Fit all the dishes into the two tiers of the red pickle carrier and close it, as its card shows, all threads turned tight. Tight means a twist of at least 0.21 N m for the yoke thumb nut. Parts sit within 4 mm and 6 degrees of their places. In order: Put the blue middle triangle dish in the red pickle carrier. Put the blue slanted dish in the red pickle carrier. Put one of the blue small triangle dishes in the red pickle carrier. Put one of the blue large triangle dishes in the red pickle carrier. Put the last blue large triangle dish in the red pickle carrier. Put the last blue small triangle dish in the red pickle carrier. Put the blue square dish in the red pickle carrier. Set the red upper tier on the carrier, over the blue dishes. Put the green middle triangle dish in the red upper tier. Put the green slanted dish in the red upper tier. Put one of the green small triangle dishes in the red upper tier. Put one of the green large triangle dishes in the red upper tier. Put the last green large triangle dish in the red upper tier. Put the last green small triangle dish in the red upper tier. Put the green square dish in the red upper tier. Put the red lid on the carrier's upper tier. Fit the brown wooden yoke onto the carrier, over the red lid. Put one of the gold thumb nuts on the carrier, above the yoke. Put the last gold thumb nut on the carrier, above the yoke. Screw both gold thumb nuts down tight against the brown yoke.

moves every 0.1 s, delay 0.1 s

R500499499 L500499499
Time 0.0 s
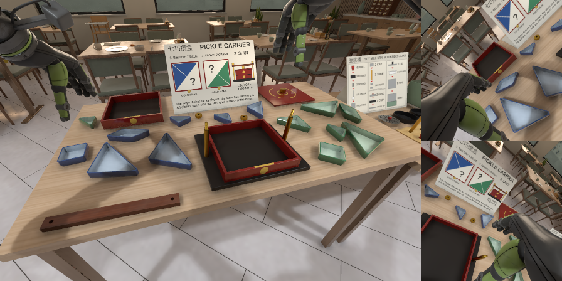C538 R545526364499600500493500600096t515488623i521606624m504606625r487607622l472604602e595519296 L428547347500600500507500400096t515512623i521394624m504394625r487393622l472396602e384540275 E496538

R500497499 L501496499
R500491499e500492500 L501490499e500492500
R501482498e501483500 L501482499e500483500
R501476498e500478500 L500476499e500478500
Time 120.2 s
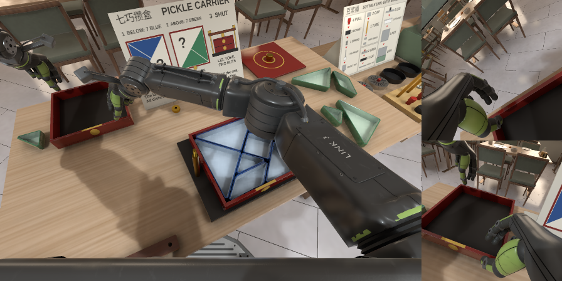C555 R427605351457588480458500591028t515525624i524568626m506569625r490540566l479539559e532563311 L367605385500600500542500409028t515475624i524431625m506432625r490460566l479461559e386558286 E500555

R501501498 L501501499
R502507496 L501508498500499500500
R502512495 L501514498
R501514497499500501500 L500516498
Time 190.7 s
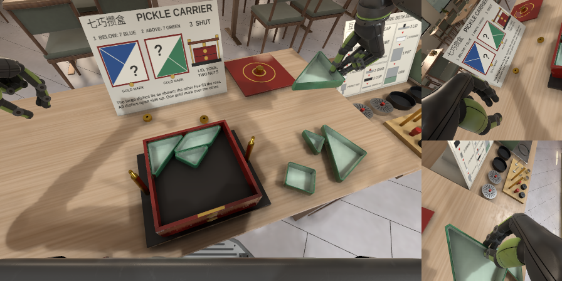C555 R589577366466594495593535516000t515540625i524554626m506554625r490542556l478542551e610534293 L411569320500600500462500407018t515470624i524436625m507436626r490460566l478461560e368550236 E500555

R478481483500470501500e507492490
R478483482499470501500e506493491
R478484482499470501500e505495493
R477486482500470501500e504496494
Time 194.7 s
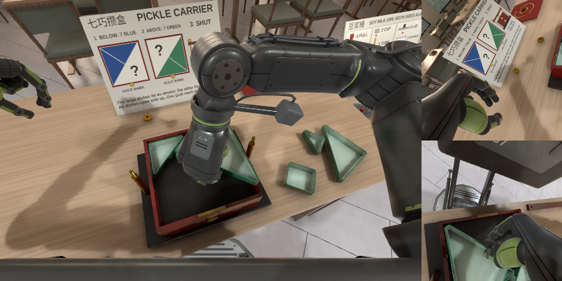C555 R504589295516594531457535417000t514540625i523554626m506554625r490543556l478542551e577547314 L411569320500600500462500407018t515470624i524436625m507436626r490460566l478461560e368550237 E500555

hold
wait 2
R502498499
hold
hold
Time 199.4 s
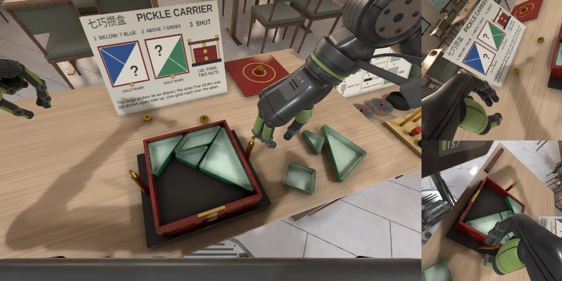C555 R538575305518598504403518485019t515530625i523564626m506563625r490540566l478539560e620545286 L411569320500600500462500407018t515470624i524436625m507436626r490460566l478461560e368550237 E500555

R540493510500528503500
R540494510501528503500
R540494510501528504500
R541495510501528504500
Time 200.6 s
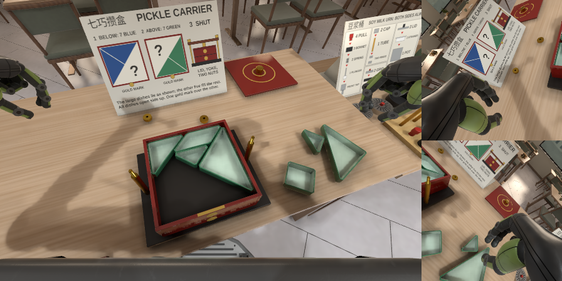C555 R589569319500600499452501588019t515530625i523564626m506563625r490540566l478539560e636548238 L411569320500600500462500407018t515470624i524436625m507436626r490460566l478461560e368550237 E500555

R509499502
R503499501500502500500
hold
hold
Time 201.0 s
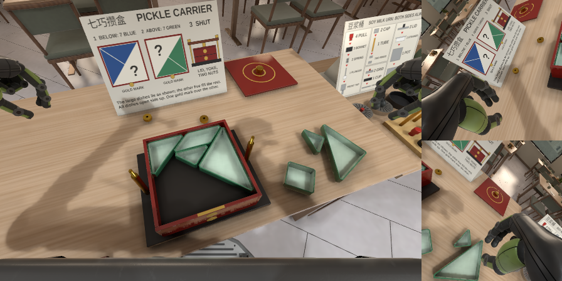C555 R594569320500600500463500593019t515530625i523564626m506563625r490540566l478539560e636548235 L411569320500600500462500407018t515470624i524436625m507436626r490460566l478461560e368550237 E500555

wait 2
R499500500
R499500501
R499500501
hold
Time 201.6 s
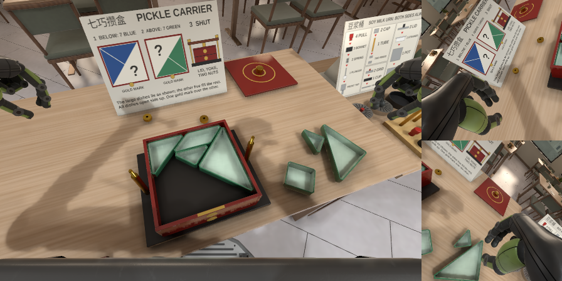C555 R594569320500600500463500593019t515530625i523564626m506563625r490540566l478539560e636548235 L411569320500600500462500407018t515470624i524436625m507436626r490460566l478461560e368550237 E500555

hold
B496500500
B486501500
B473502500
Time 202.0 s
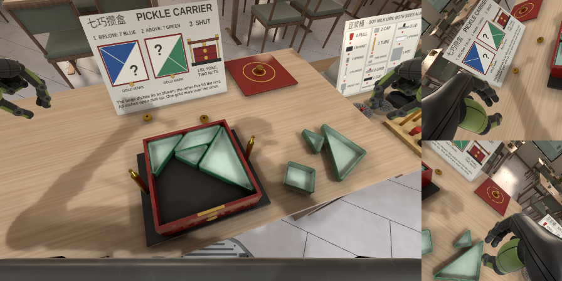C555 R594570320500600500463500593019t515530625i523564626m506563625r490540566l478539560e636548235 L411569320500600500462500407018t515470624i524436625m507436626r490460566l478461560e368550237 E500555

B460503500
B451503499
B446503499
B447503500
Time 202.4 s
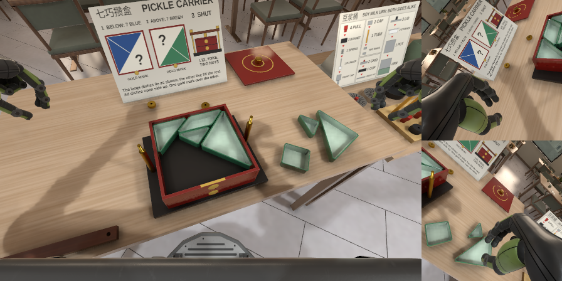C555 R594569319500600500463500593019t515530625i523564626m506563625r490540566l478539560e636548237 L411568319500600500462500407018t515470624i524436625m507436626r490460566l478461560e368550239 E500555

B452503500
B461502500
B474502500
B487501500
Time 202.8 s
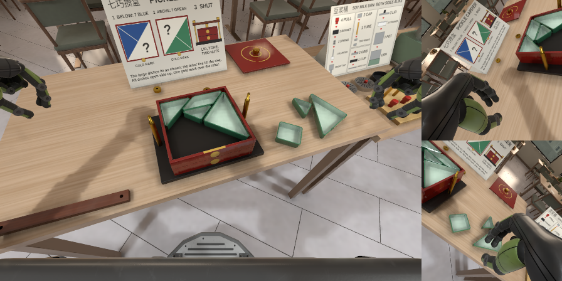C555 R594569321500600501463499593019t515530625i523564626m506563625r490540566l478539560e636548239 L411568321500600501462501407018t515470624i524436625m507436626r490460566l478461560e368550240 E500555

hold
hold
hold
hold
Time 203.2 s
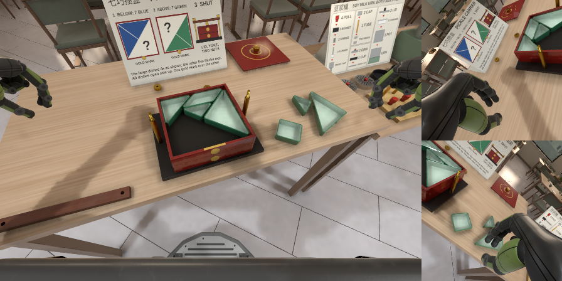C555 R594570320500600500463500593019t515530625i523564626m506563625r490540566l478539560e636548235 L411569320500600500462500407018t515470624i524436625m507436626r490460566l478461560e368550237 E500555

hold
hold
hold
hold
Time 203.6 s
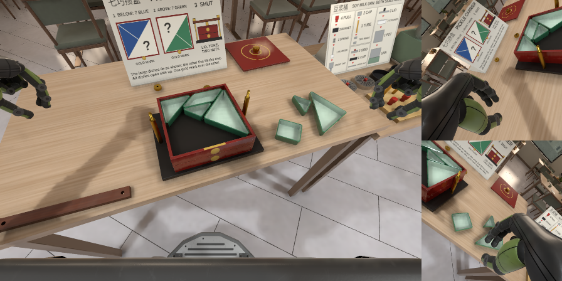C555 R594569320500600500463500593019t515530625i523564626m506563625r490540566l478539560e636548236 L411569320500600500462500407018t515470624i524436625m507436626r490460566l478461560e368550237 E500555

R501510504499503500500
R503520508498507499500
R506523515497511499500
R508520524496516499500
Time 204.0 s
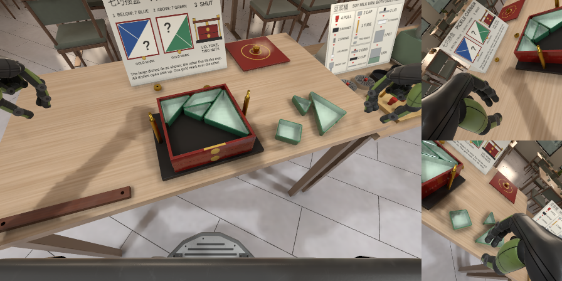C555 R595575322500600498469502595019t515530625i523564626m506563625r490540566l478539560e636548236 L411569320500600500462500407018t515470624i524436625m507436626r490460566l478461560e368550237 E500555

R511517533494522499500
R513514538493525498500
R515512542493527499500
R516510543493528500500
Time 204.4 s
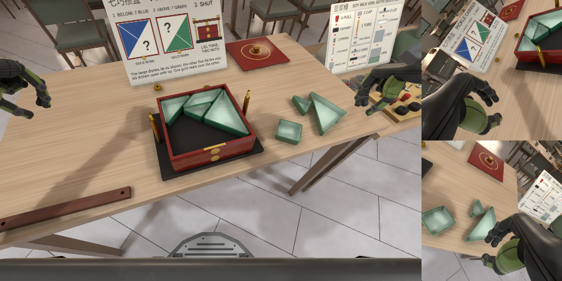C555 R600583337499599488502512599019t515530625i523564626m506563625r490540566l478539560e635550250 L411569320500600500462500407018t515470624i524436625m507436626r490460566l478461560e368550237 E500555

R516511543493529501500
R517512543493529501500e482501547
R517514542493528502500
R516516540494527503500
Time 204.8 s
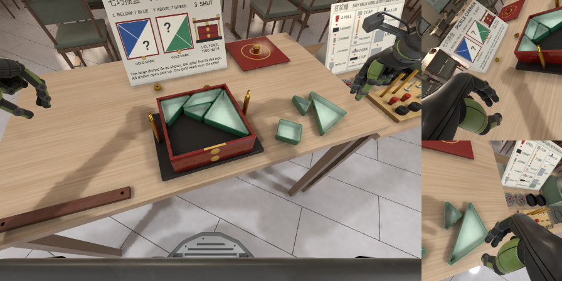C555 R607588355489597479543524587019t515530625i523564626m506563625r490540566l478539560e629552271 L411569320500600500462500407018t515470624i524436625m507436626r490460566l478461560e368550237 E500555

R515522536495525503500
R513527530496521502500
R509530521498516502500
R506531513499511502500
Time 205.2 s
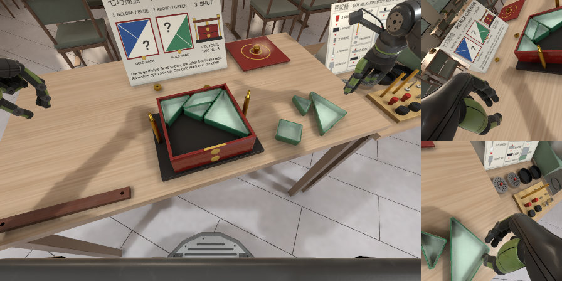C555 R612599370476594477568534565019t515530625i523564626m506563625r490540566l478539560e618554287 L411569320500600500462500407018t515470624i524436625m507436626r490460566l478461560e368550236 E500555

R504526506500507501500
R502520502
R501510500500501500500
R500502499
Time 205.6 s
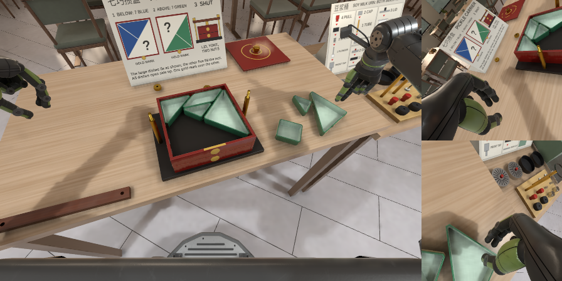C555 R613610373472594478573535559019t515530625i523564626m506563625r490540566l478539560e614558291 L411569320500600500462500407018t515470624i524436625m507436626r490460566l478461560e368550236 E500555

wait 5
R501498499
hold
hold
hold
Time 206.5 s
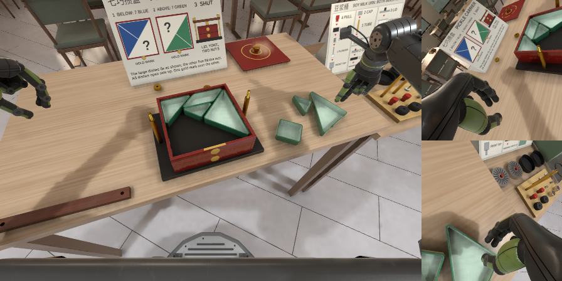C555 R613610373472594478573535558019t515530625i523564626m506563625r490540566l478539560e614559291 L411569320500600500462500407018t515470624i524436625m507436626r490460566l478461560e368550236 E500555

R500509500
R499519500501500500500
R499522500e499506501
R500516500
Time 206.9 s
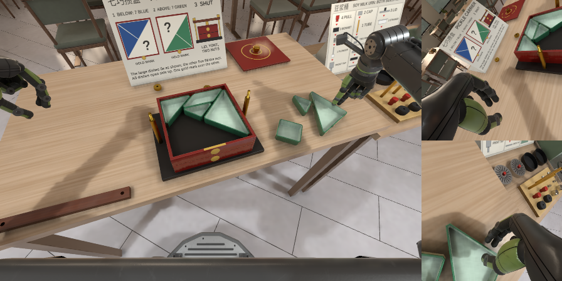C555 R613616373472594478573535559019t515530625i523564626m506563625r490540566l478539560e614560291 L411569320500600500462500407018t515470624i524436625m507436626r490460566l478461560e368550236 E500555

R500509499
hold
hold
hold
Rt500506500i500494500m500495500
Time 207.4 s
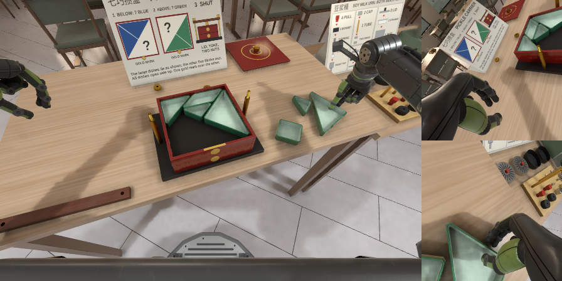C555 R613619373472594479573535559019t515530625i523564626m506563625r490540566l478539560e614562291 L411569320500600500462500407018t515470624i524436625m507436626r490460566l478461560e368550236 E500555

hold
Rt500506500i500494500m500495500
Rt500506500i500494500m500495500
Rt500505500i500494500m500495500
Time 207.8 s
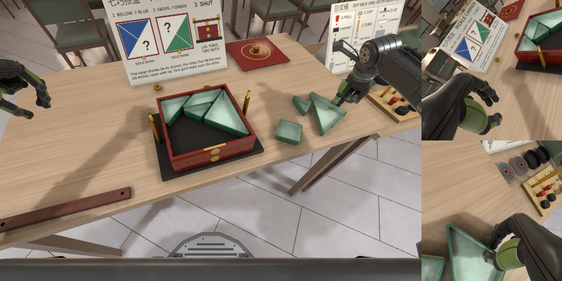C555 R613619373472594479573535559007t515536625i523557626m506558625r490540566l478539560e614562291 L411569320500600500462500407018t515470624i524436625m507436626r490460566l478461560e368550236 E500555

Rt500506499i500498499m500495500
Rt500504499i500496499m500499500
R500499499t501512496i499493498m500497498r500500499l500501499
Rt502519492i498489496m499493495r500500497l501500497
Rt502523490i497487494m499490494l501500497
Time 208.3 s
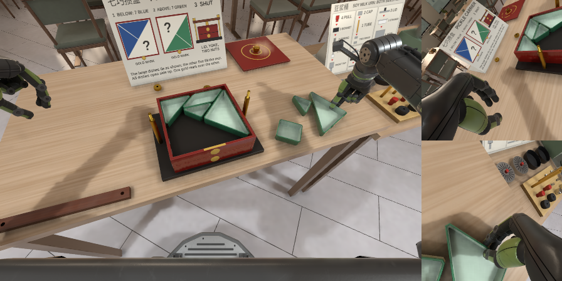C555 R613619373472594479573535559001t515539625i524555626m506555626r490540566l478539560e614562291 L411569320500600500462500407018t515470624i524436625m507436626r490460566l478461560e368550236 E500555

Rr500500497l501501497
R500498499m500491496r500500497l501501497
R500491499i496489496
R499479498500499500500r500500497l500500498
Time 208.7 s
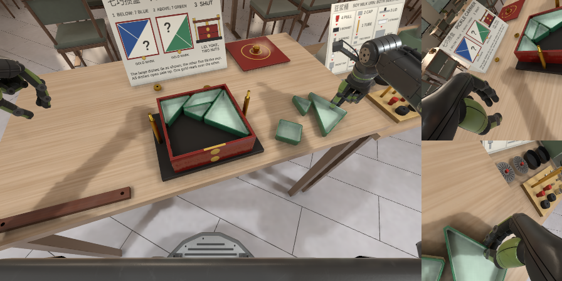C555 R613619373472594479573535559000t515540624i525553625m506554625r490540562l479540556e614562291 L411569320500600500462500407018t515470624i524436625m507436626r490460566l478461560e368550236 E500555

R495470495500497500500
R488464489500494500500t503522491r500501497l500500498
R478464483500489500500
R468469477499484501500
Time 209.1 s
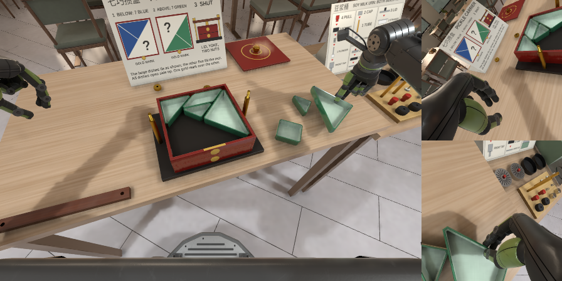C555 R610608371474594478570534562000t515540624i524553626m507555625r490540559l479540553e616558289 L411569320500600500462500407018t515470624i524436625m507436626r490460566l478461560e368550236 E500555

R460476474499480501500r500501498l500501499
R456481474499478500500e508492490
R453484474499477501500
R452487475499477501500t504522491m498490495r499501499l500501499
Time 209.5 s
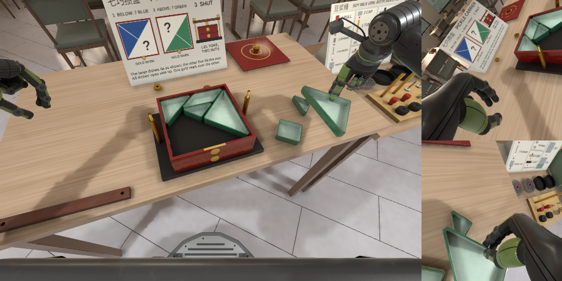C555 R595597360482594472551534579000t515540624i524553626m507555625r490542557l478541552e621555284 L411569320500600500462500407018t515470624i524436625m507436626r490460566l478461560e368550236 E500555

R451490476499477501500
R449491477499477501500
R449492478499476501500
R449493480499476500500
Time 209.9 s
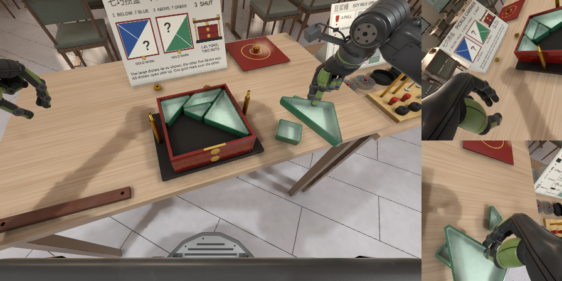C555 R573593350492594467520534592000t515540624i524554626m505554625r490542556l478542551e620554285 L411569320500600500462500407018t515470624i524436625m507436626r490460566l478461560e368550237 E500555

R448494481499477500500
R448495482500477501500e483497519
R449495484500477501500
R448496485499477500500
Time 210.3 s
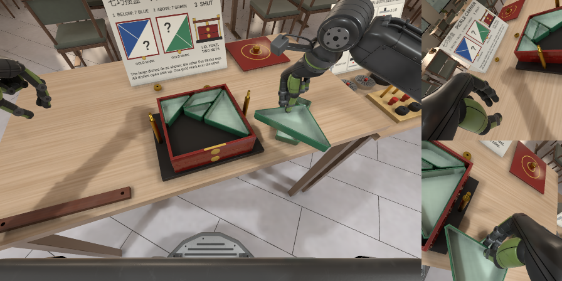C555 R551591342505594466487534593000t515540624i524554626m505554625r490542556l478542551e614554292 L411569320500600500462500407018t515470624i524436625m507436626r490460566l478461560e368550236 E500555

R447497485499476500500
R448497487500477500500
R448497488500477501500
R447497489499477501500e460495523
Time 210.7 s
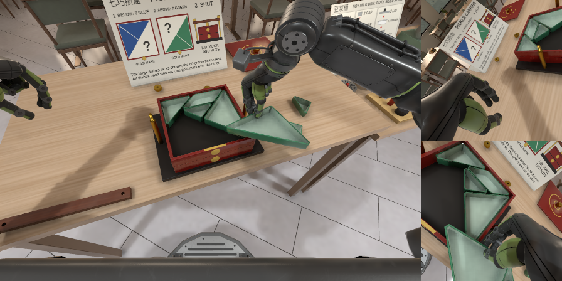C555 R528590336517594470455534583000t515540624i524554626m505554625r490542556l478542551e601554303 L411569320500600500462500407018t515470624i524436625m507436626r490460566l478461560e368550236 E500555

R447497491500477500500
R448497494500478500500
R451497495500480501500
R458498497500482501500t503522491i497488495m500492496r500501500
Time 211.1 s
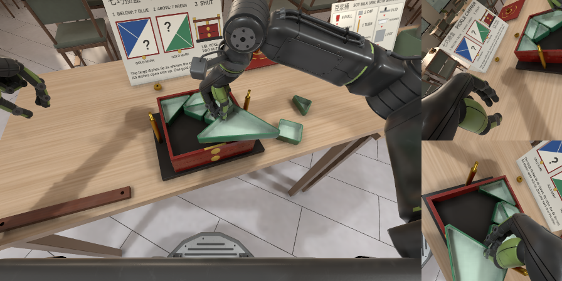C555 R505589332526594477429535562000t515540624i524554626m505554625r490542556l478542551e583552312 L411568320500600500462500407018t515470624i524436625m507436626r490460566l478461560e368550237 E500555

R467498498500486500500
R476498499500490500500
R485499500501494501500
R495499500501497501500
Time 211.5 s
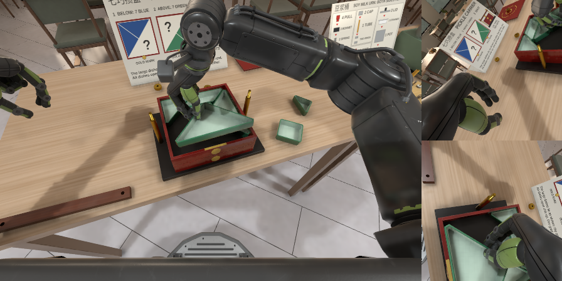C555 R490588332531594483418535545000t515540624i523554626m505554625r490543556l478542551e569552315 L411568320500600500462500407018t515470624i524436625m507436626r490460566l478461560e369550237 E500555

R500499499500499500500
hold
hold
R502503498499502501500
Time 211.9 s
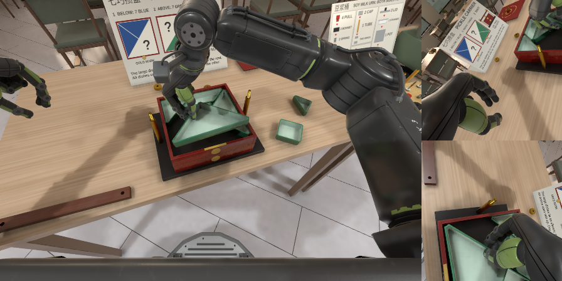C555 R488589332530594485416534542000t515540624i523554626m505554625r490543556l478542551e567552316 L411568320500600500462500407018t515470624i524436625m507436626r490460566l478461560e368550237 E500555

R502509497498503502500
R502513497498503502500
R502515498
R501515499
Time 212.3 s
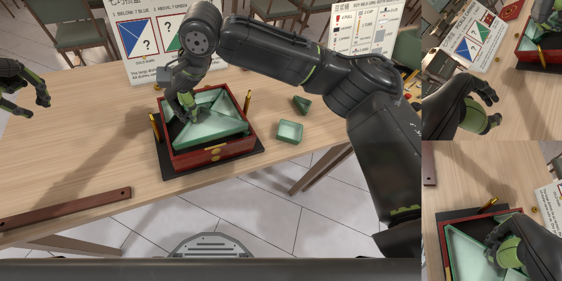C555 R488592331528594482417533544000t515540624i523554626m505554625r490543556l478542551e569555315 L411568320500600500462500407018t515470624i524436625m507436626r490460566l478461560e368550237 E500555

R501515499
R503513499
R504511499
R504509498
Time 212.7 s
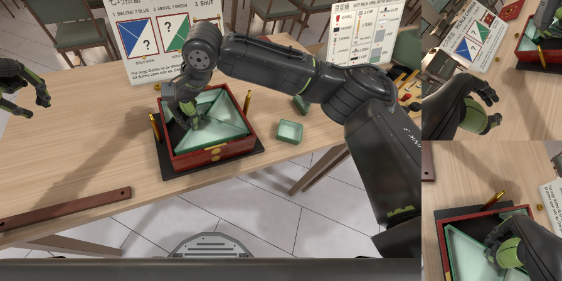C555 R489599331528594481417533545000t515540624i523554626m505554625r490543556l478542551e570559315 L411568320500600500462500407018t515470624i524436625m507436626r490460566l478461560e368550237 E500555

R504507499
R503505499
R502504499e500499500
hold
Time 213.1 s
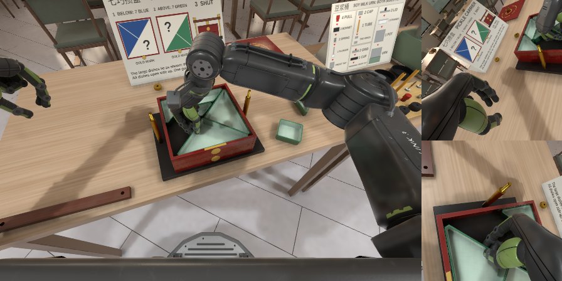C555 R490603331527594481417533545000t515540624i523554626m505554625r490543556l478542551e571561314 L411568320500600500462500407018t515470624i524436625m507436626r490460566l478461560e368550237 E500555

hold
hold
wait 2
R502499499
hold
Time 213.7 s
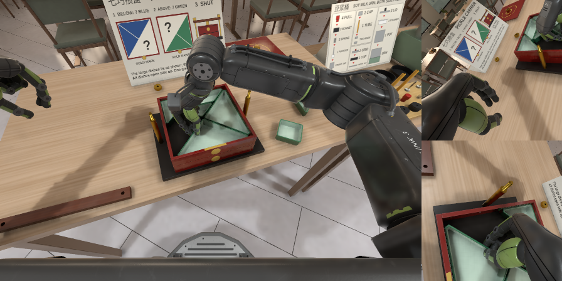C555 R490604331527594481417533545000t515540624i523553626m505554625r490543556l478542551e571561314 L411569320500600500462500407018t515470624i524436625m507436626r490460566l478461560e368550237 E500555

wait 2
R501500499t501511496i499494497m500496498
Rt499500500i500499500m500499500
Rt500498500i500502500m500502500
Rt500497500i500504500m500505500
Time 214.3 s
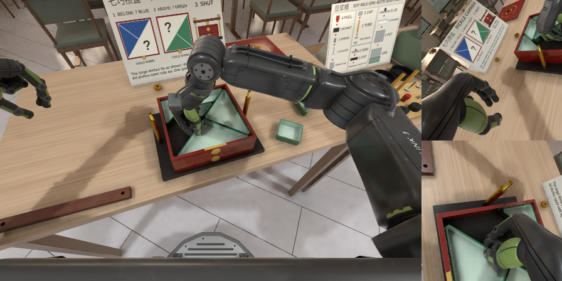C555 R490604331527594481417533545001t515539625i524554626m506554625r490543556l478542551e572561314 L411569320500600500462500407018t515470624i524436625m507436626r490460566l478461560e368550237 E500555

Rt500492499i500513500m500510500r500499502l500499501
Ri500510499r500500504l501497503
Ri500505500m500504501r500499505l500499504
Rt500499500m501500500r500497505l500499503
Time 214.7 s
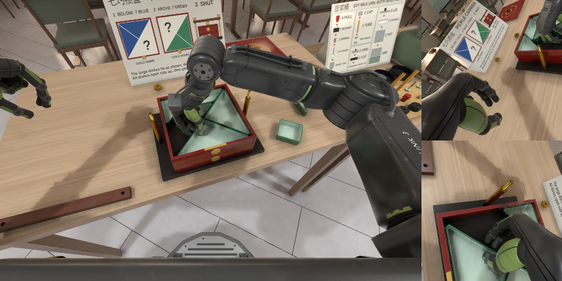C555 R490605331528594481417533545017t515532624i524564626m506563625r490542558l478540552e571561314 L411569320500600500462500407018t515470624i524436625m507436626r490460566l478461560e368550237 E500555

R502492499i500499500r500497504l500501504
R504480500501501501500r500498503l501499504
R509469503501505501500r500500502l501499504
R517461507501509501500i500499500r500500502
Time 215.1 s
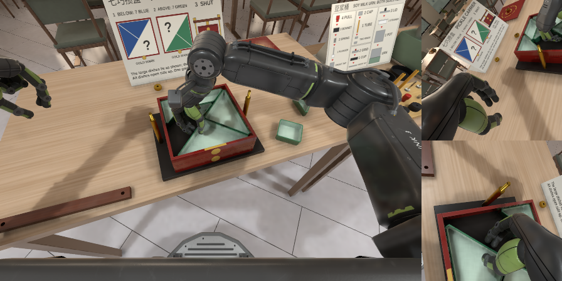C555 R491601331527594482417533545018t515530624i524564625m507563625r490539564l478540557e572560314 L411569320500600500462500407018t515470624i524436625m507436626r490460566l478461560e368550237 E500555

R526461511502513502500
R536465516502518503500r500501501
R543470519503521503500
R547475521503523502500e535487487
